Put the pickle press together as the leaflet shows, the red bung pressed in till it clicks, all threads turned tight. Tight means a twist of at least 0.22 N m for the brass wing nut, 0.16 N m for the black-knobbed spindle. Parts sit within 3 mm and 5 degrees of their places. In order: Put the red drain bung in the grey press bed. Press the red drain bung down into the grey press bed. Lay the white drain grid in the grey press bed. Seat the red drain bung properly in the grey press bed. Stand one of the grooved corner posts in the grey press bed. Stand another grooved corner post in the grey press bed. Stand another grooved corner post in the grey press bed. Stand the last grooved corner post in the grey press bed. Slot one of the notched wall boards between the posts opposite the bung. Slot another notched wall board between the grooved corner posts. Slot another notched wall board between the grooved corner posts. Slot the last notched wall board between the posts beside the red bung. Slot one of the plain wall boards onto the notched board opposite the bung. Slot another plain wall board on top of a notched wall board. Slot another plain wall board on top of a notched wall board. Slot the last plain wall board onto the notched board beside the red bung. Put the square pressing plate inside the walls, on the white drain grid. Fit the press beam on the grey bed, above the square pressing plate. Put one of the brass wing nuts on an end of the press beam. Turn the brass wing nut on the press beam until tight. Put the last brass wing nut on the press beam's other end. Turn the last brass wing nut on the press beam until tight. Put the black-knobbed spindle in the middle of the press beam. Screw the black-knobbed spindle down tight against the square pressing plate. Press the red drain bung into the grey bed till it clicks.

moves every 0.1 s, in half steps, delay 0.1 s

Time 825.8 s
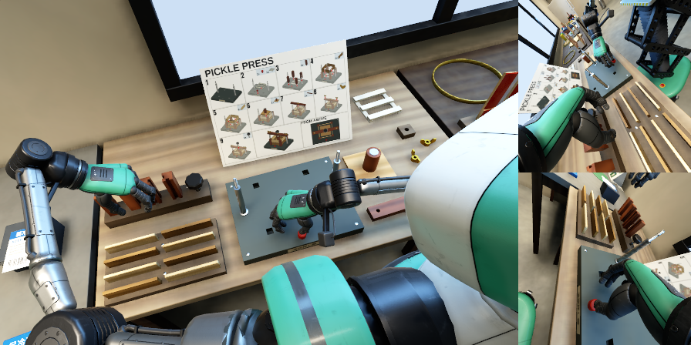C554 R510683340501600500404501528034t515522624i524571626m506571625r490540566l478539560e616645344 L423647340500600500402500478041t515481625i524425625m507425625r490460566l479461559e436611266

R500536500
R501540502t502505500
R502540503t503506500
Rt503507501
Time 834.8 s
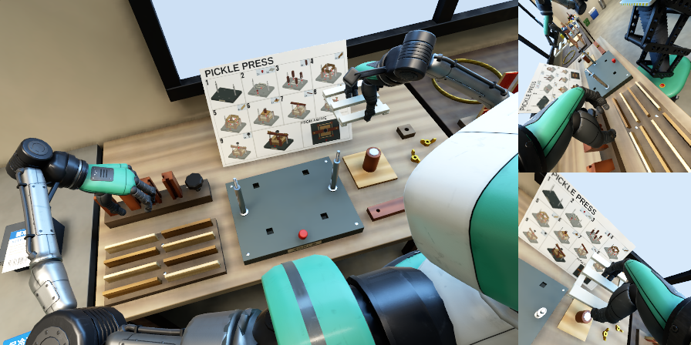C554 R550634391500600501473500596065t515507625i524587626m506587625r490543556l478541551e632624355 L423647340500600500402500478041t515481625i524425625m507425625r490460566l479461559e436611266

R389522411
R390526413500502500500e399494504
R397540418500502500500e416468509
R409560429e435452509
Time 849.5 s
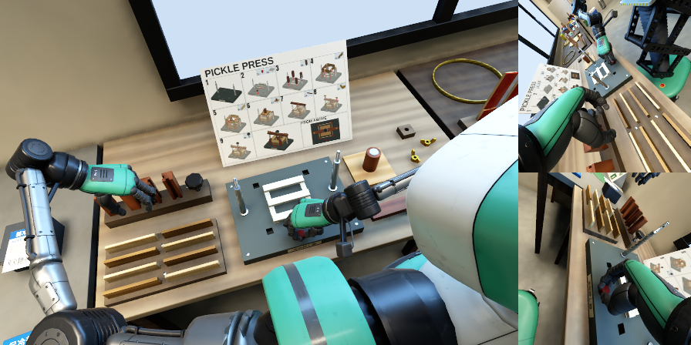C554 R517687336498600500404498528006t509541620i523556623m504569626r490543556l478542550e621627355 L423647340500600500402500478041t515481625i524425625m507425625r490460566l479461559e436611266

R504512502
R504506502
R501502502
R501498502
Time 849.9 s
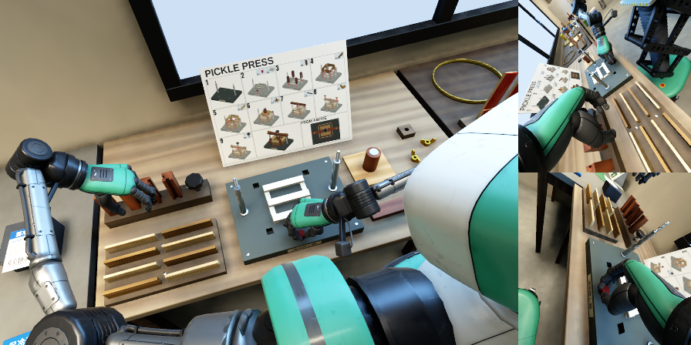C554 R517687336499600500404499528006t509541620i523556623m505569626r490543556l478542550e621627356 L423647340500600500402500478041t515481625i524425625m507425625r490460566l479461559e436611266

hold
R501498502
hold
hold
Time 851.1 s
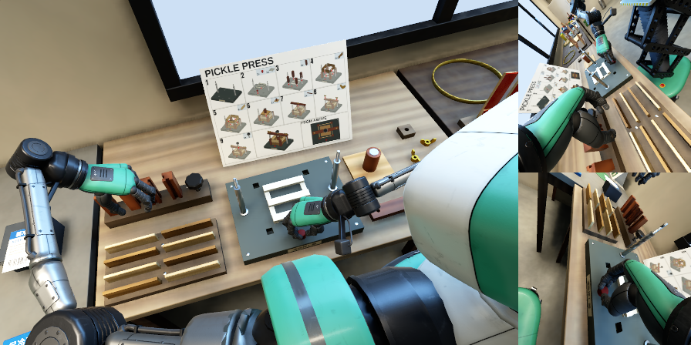C554 R517685336500600500404501528011t508539620i523557623m505573627r490543556l478542550e620625356 L423647340500600500402500478041t515481625i524425625m507425625r490460566l479461559e436611266

R500452500t505484503i501513502m501505499
R500456500t505486503i500511502m501502499r500497504l501498506
R500470500t504492502m501498500r500499505l501499503
R500484500i500503501m501496500r500499505
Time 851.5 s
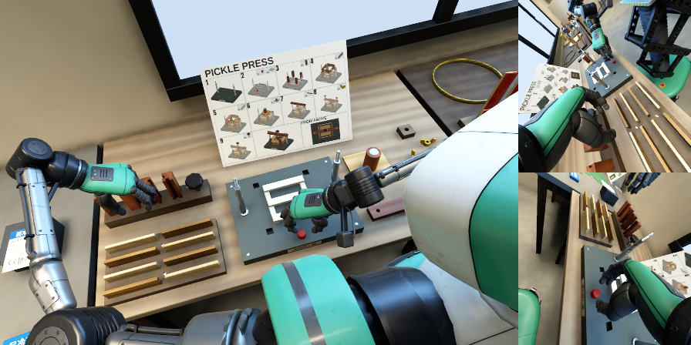C554 R517676337500600500404500528036t513523623i523571625m506577625r490540561l478540555e621621358 L423647340500600500402500478041t515481625i524425625m507425625r490460566l479461559e436611266

Rr500500504l500500502
Rt501499500
hold
Rr500500501l500500502
B495504499
B485510499
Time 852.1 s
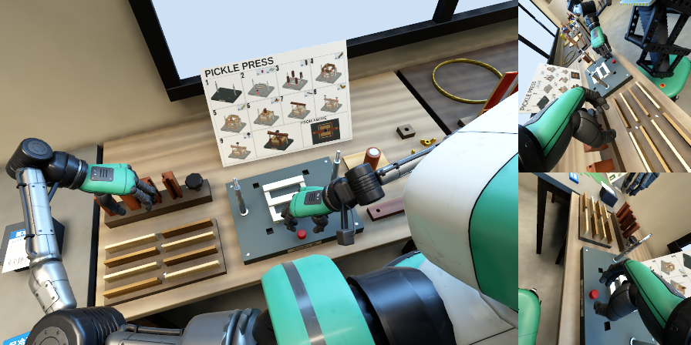C554 R517675337500600500404501528038t515520624i524573626m506573625r490540566l478540558e621620358 L423647340500600500402500478041t515481625i524425625m507425625r490460566l479461559e436611266

B475517498
Rl501499500 B469522497
B466524497
B467522497
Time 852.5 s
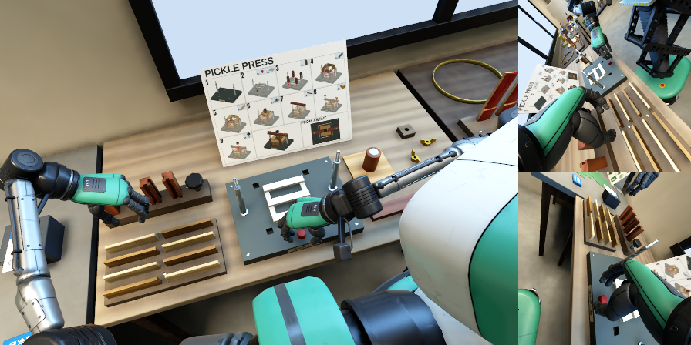C554 R514675327500600499404501528038t515520624i524573626m506573625r490540566l478539559e617620348 L420647331500600500402500479041t515481625i524425625m507425625r490460566l479461559e432611257

B473518498
B483512498
hold
hold
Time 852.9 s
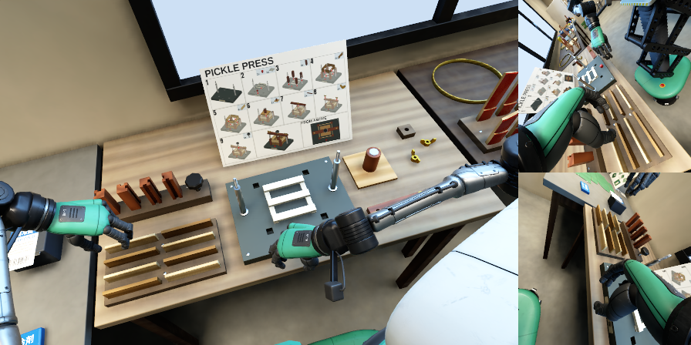C554 R509675313501600500404501529038t515520624i524573626m506573625r490540566l479539559e613620335 L415647318500600501402500479041t515481625i524425625m507425625r490460566l479461559e427611245

R502498508 L504500510498498501500 B500500500
R507482507 L505500516500490500500
R513462506500498500500 L506498522500478500500
R538452524502492499500 L511498540500462500500
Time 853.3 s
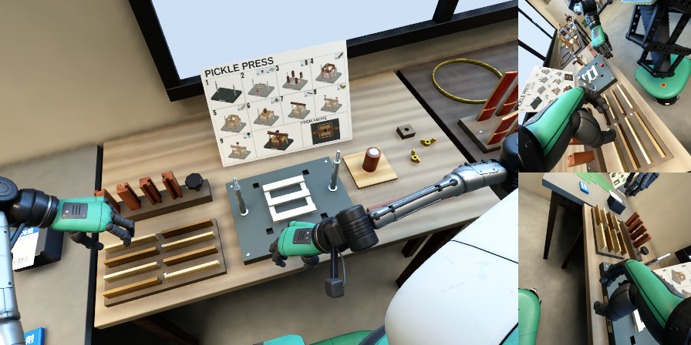C554 R510674315500600499404501529038t515520624i524573626m506573625r490540566l479539559e614620334 L416647321500600500403500477041t515481625i524425625m507425625r490460566l479461559e427611245

R566456551500486500500 L518500564500446500500
R591464575500484500500 L524502584500434500500
R605472583498482501500 L527502594501426502500
R609476585498480501500e610456458 L525504595501422502500
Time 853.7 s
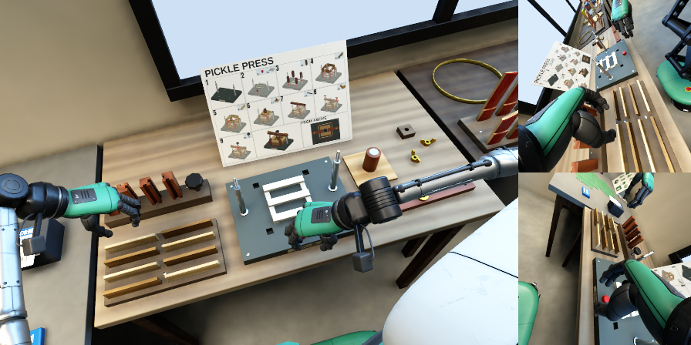C554 R522665324500600500402500522038t515520624i524573626m506573625r490540566l479539559e629612333 L419648332500600499417500444041t515481625i524425625m507425625r490460566l479461559e428613246

R609476585500478500500 L524506593503420501500
R609476585499478498500 L524510593503420501500
R609476585499480498500 L525510595503422501500
R608476588499480498500 L527512596503422501500
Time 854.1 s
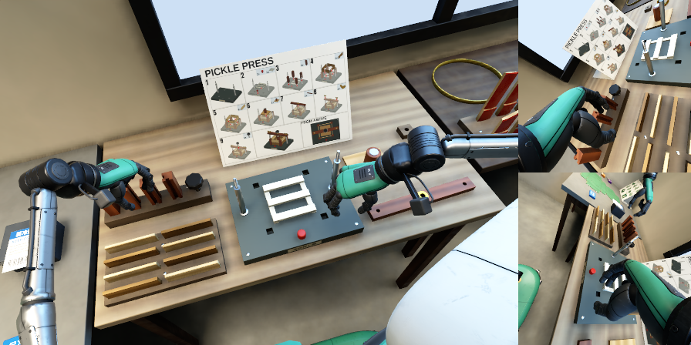C554 R544660341500600500400500507038t515520624i524573626m506573625r490540566l479539559e650605324 L424649351501600498459498409041t515481625i524425625m507425625r490460566l479461559e429615251

R608478588500478500500 L525514595503424501500
R609478585500478500500 L522524581502434503500
R608476584500478500500 L516536561502448503500
R608476584499480498500e502490499 L509542534501470502500e514512527
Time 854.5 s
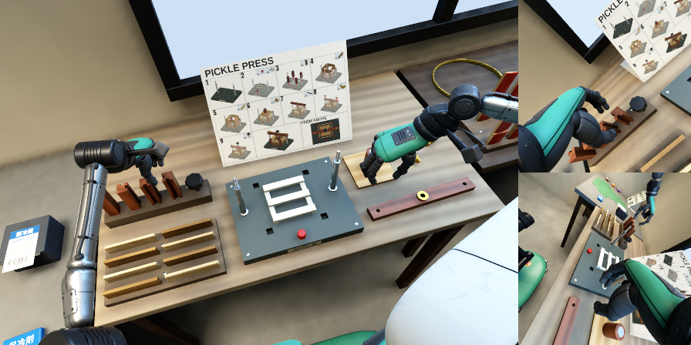C554 R567655359499600500400499493038t515520624i524573626m506573625r490540566l479539559e658604316 L429653370501600499510498400041t515481625i524425625m507425625r490460566l479461559e434619263

R605476583499480498500e492490510 L501538513501488502500
R596478575501480497500e484494517 L497522502501496502500
R580480566502482499500e481494519
R560488548501488497500 L502502499
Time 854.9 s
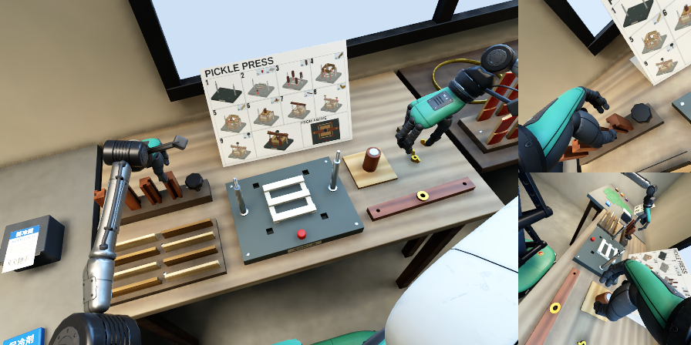C554 R589650376499600499402499479038t515520624i524573626m506573625r490540566l479539559e658602317 L430660374501600499524499403041t515481625i524425625m507425625r490460566l479461559e436621266

R539492532501492497500
R518496515
hold
hold
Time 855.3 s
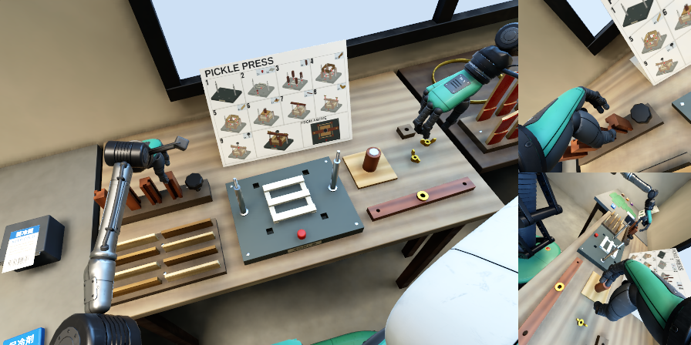C554 R598648384500600499404500473038t515520624i524573626m506573625r490540566l479539559e655602320 L430660374501600499524499403041t515481625i524425625m507425625r490460566l479461559e436621266

hold
L503516501
L503532501
L503538501
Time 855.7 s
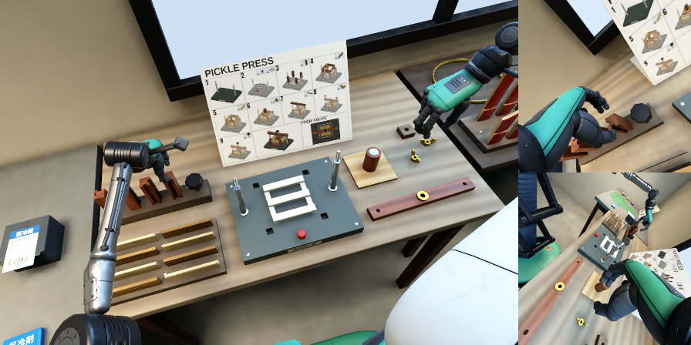C554 R598648384500600500404500473038t515520624i524573626m506573625r490540566l479539559e655602320 L430661374501600499524499403041t515481625i524425625m507425625r490460566l479461559e436622266

R500500500 L502530499502500499500
L502518499
hold
hold
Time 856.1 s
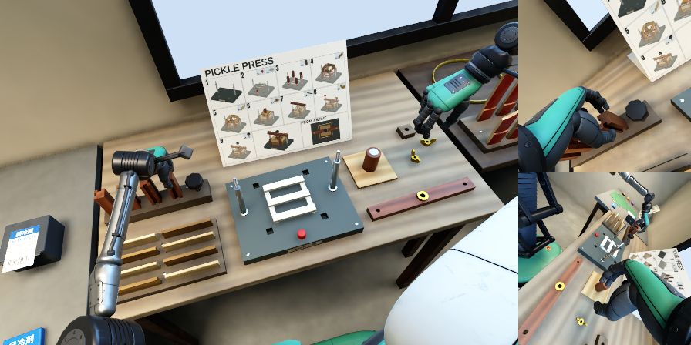C554 R598648384500600500404500473038t515520624i524573626m506573625r490540566l479539559e655602320 L430667374501600500524500403041t515481625i524425625m507425625r490460566l479461559e436624265

Lt500497500i500503500m500503500
Lt500494500i500505500m500505500
Li500505500m500505500
Lt500495500i500505500m500505500
Lt500496500i500505500m500505500
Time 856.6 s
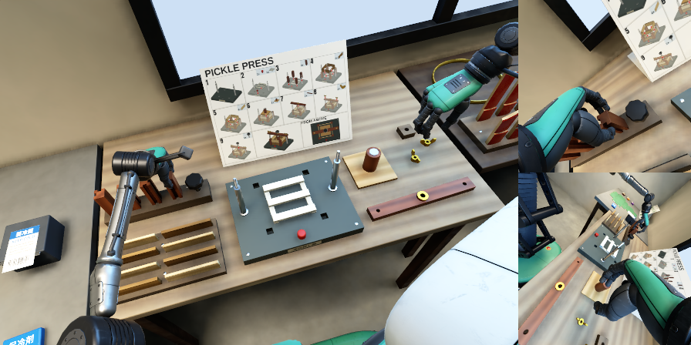C554 R598648384500600500404500473038t515520624i524573626m506573625r490540566l479539559e655602320 L431667374501600500524500403032t515476625i524430625m507429625r490460566l479461559e436624265

Lt500496500i500505500m500505500
Lt499500500i500506500m500505500
Lt500496499i500502499m500501499
Lt501491498i499502499m500501499r500500498l500499499
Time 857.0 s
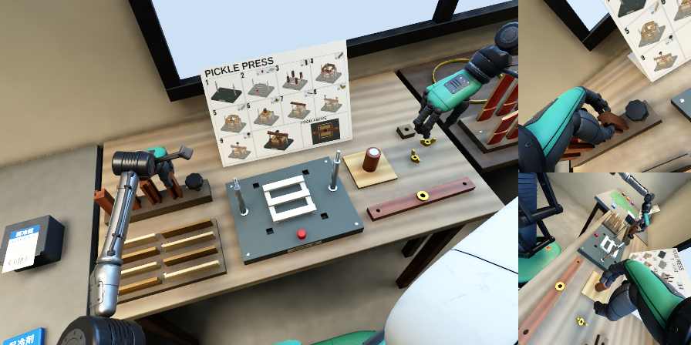C554 R598648384500600500404500473038t515520624i524573626m506573625r490540566l479539559e655602320 L431667374501600500524500403025t515474625i524434626m507435626r490460566l479461559e436624265

Lt501487497i499503499m500502499r500500497l500500497
L500496500t501489498r500500497l501500497
L500480500i500507498m499505498r500500497l501500497
L503456501t501491498r500500497
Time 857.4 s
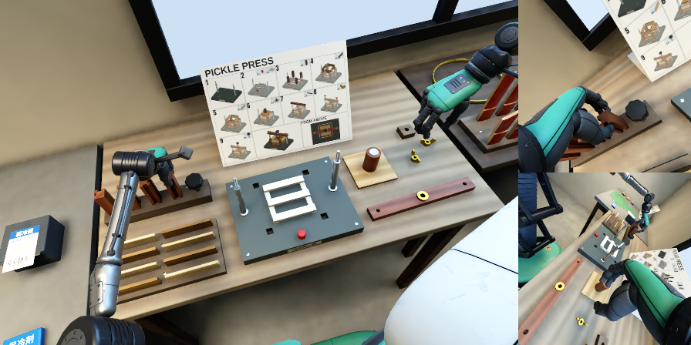C554 R598648384500600500404500473038t515520624i524573626m506573625r490540566l479539559e655602320 L431667374501600500524500403023t515471624i523433626m507434625r490460563l479461557e436624265

L508426502i499507498r500500497l500500498
L519402505r500500497l500500498
L545394508
L574398513m500504499r500499497l500499498
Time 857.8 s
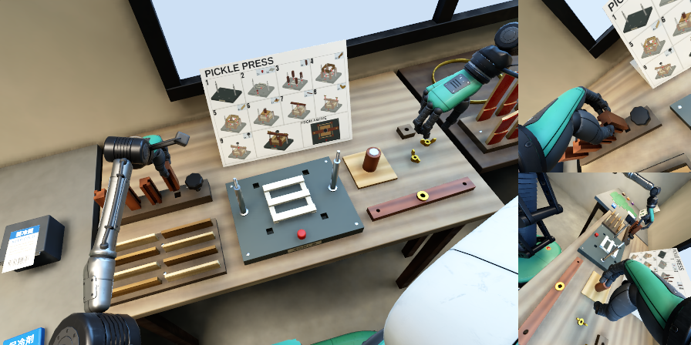C554 R598648384500600500404500473038t515520624i524573626m506573625r490540566l479539559e655602320 L432654375501600500524500403022t515472625i524434625m506435625r491460560l479461554e436620267

L602420517
L620442520e523486549
L633468521r499499499l500499499
L636482522
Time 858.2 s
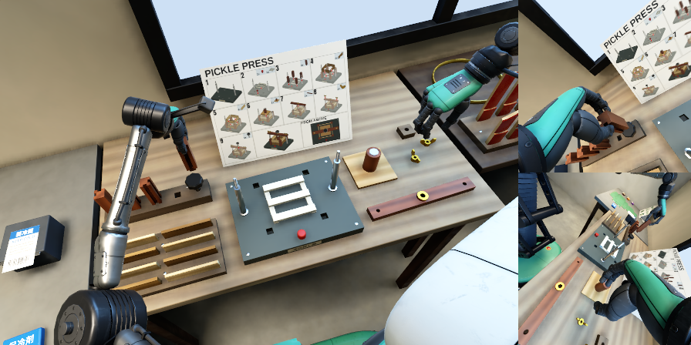C554 R598648384500600500404500473038t515520624i524573626m506573625r490540566l479539559e655602320 L451637378501600500524500403022t515472625i523434625m506435625r491459557l479460552e439617275

L639498523
L636508522r500498499l500499499
L636518522
L636522522e564504554
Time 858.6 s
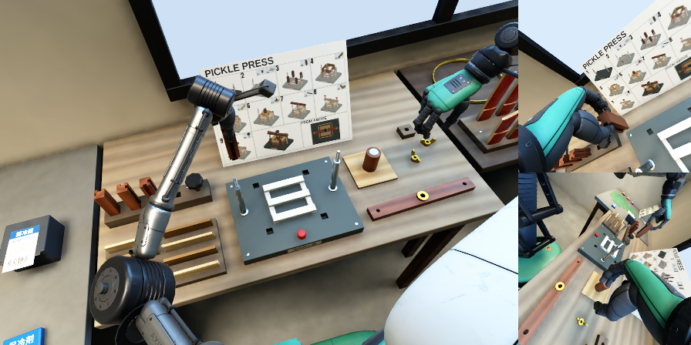C554 R598648384500600500404500473038t515520624i524573626m506573625r490540566l479539559e655602320 L480636382501600500524499403022t515472625i523434625m506435625r490458556l478459551e448618287

L635526520
L630532521
L618548519
L601562515
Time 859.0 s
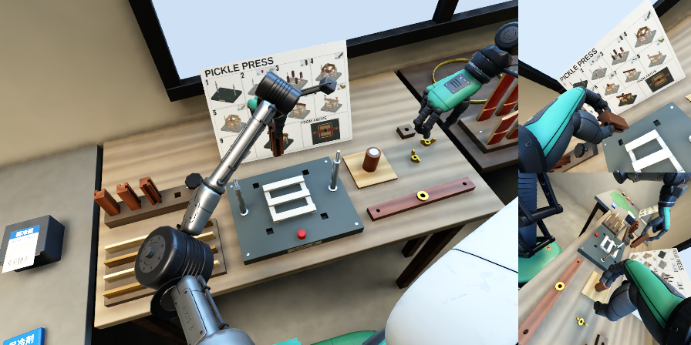C554 R598648384500600500404500473038t515520624i524573626m506573625r490540566l479539559e655601320 L507641387500600499524499403022t515472625i523434625m506435625r490457556l478458551e463620298

L570578511
L541584505e526528500
L515572502
L503550498
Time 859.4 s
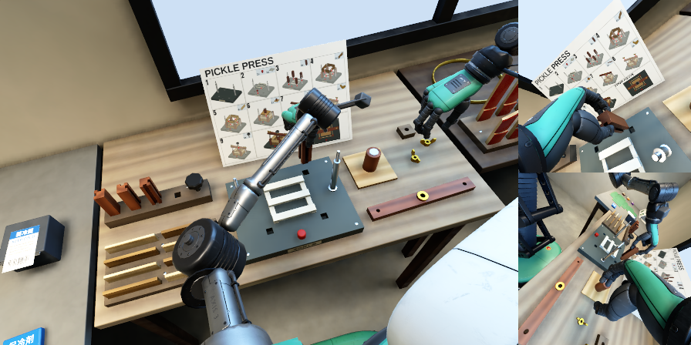C554 R598648384500600500404500473038t515520624i524573626m506573625r490540566l479539559e655601320 L523656389500600499524499403022t515472625i523434625m506435625r490457556l478458551e473625301

L499524498
hold
hold
hold
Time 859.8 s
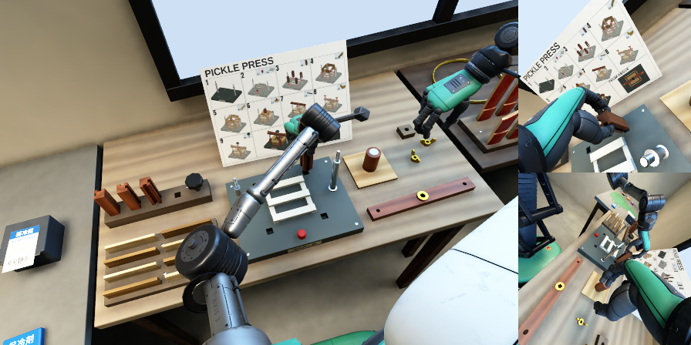C554 R598648384500600500404500473038t515520624i524573626m506573625r490540566l479539559e655602320 L524663389501600500524499403022t515472625i523434625m506435625r490457556l478458551e474628300

L500498500
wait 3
L500502500497506499500
L499504498497512499500
L497510499
L497514499500504500500
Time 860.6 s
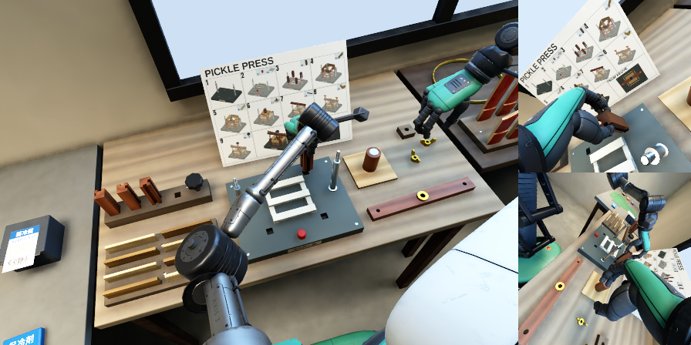C554 R598648384500600500404500473038t515520624i524573626m506573625r490540566l479539559e655602320 L524664389501600498520498402022t515472625i523434625m506435625r490457556l478458551e473627300

L500518500
L500518500
L500526500
L500528500
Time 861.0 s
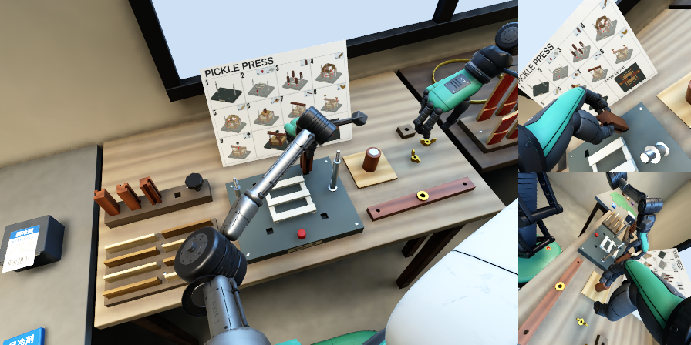C554 R598648383500600500404500473038t515520624i524573626m506573625r490540566l479539559e655602320 L524666389501600499518499402022t515472624i523435625m506435625r490457556l478458551e473628299

L498524501
hold
hold
L499510498
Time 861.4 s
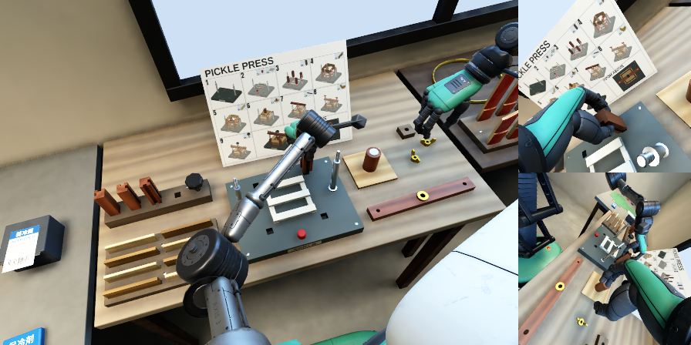C554 R598648383500600500404500473038t515520624i524573626m506573625r490540566l479539559e655602320 L524668389501600499518499402021t515472624i523435625m506436625r490457556l478458551e474629299

hold
hold
Lt501492498i500504499m500502499
L499508498t500497500i500501500m500501500
L499506498t500501500i500499500m500499500
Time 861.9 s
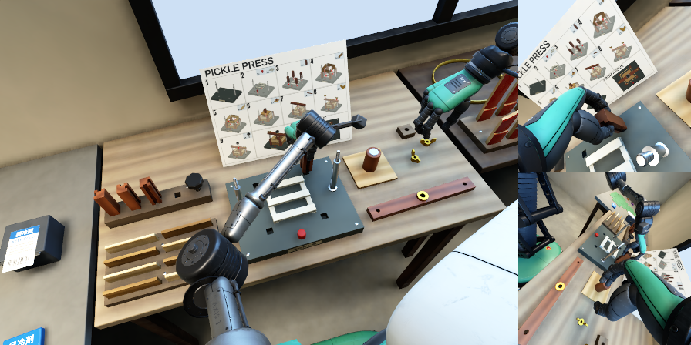C554 R598648383500600500404500473038t515520624i524573626m506573625r490540566l479539559e655602320 L524668389501600499518499402022t515472624i524435625m506435625r490457556l478458551e473629299

L497502499t500501500i500499500m500499500
L498488501t500501500i500498500m500498500
L497468499t500502500i500498500m500497500
L483446496t500506500i500494500m500494500r500501501l500501501
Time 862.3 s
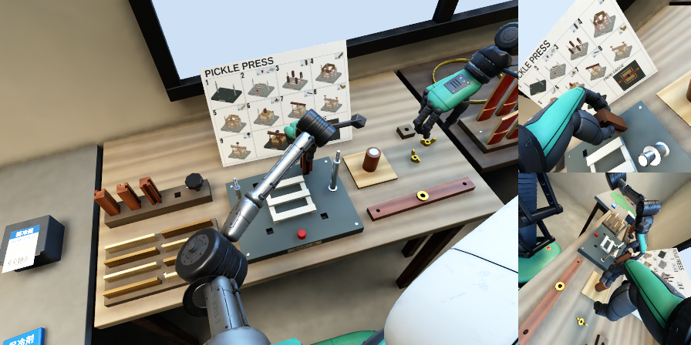C554 R598648384500600500404500473038t515520624i524573626m506573625r490540566l479539559e655602320 L524667389501600498518498402026t515474625i524433625m506433625r490457556l478458551e473629299

L460436492t500507499i500493500m500493500r500501502
L423446486500498500500r500502506l500501504e444478481
L390466481t500502500r500501504l501503505e424486465
L370482476l501501506e418492452
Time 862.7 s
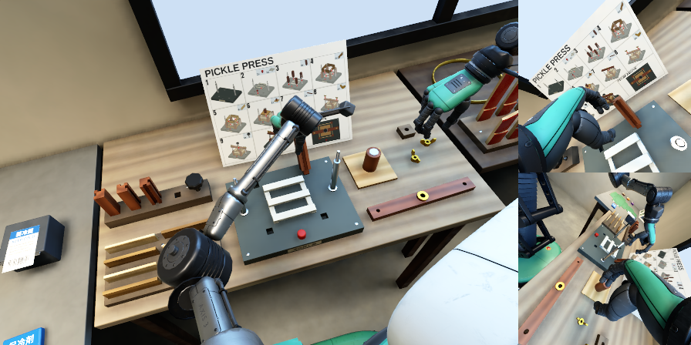C554 R598648384500600500404500473038t515520624i524573626m506573625r490540566l479539559e655601320 L513656387501600499519499402040t515481624i524426625m506426625r490459560l478460553e467626298

L368488476500498500500m500499500r500502503e424496446
L369488478r500502503l500499503e432490443
L370490476500498500500r500501503l500500502
L369492475500498500500
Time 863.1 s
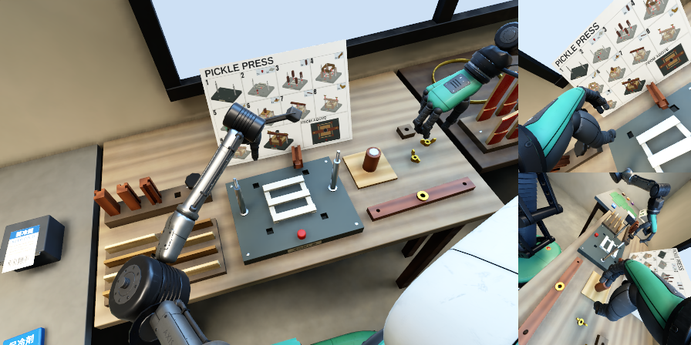C554 R598648384500600500404500473038t515520624i524573626m506573625r490540566l479539559e655602320 L485653383501600499520499402041t515481624i524425625m506425625r490461564l478460559e451624287

L369494475r500499501
L368496476500498500500r500499501
L368496476500498500500r500499501
L368498476
